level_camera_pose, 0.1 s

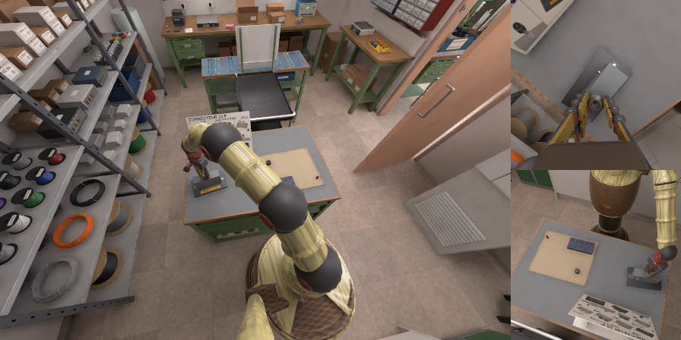R -303 899 530, 0 100 0, 86 0 -50, 30. Base. Camera 1027, 0 85 53, 100 -1 0
R424725382500600500586500450030 B500500500

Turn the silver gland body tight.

R424725382501600500551499414015
